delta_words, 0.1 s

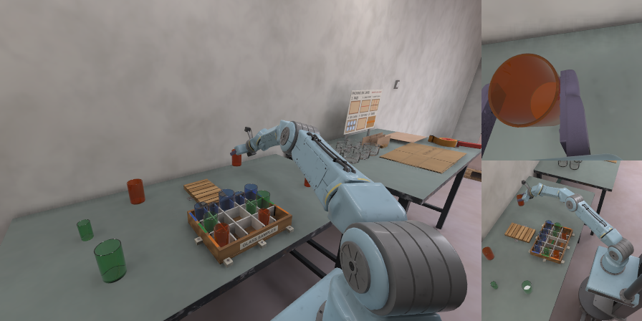R 4 353 1068, -55 51 66, 77 0 64, 51. Base. Camera 476, 0 35 94, 100 -1 0

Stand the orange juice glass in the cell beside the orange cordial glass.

R right 8 up 41 near 28 ccw 4 close 9 B500500500
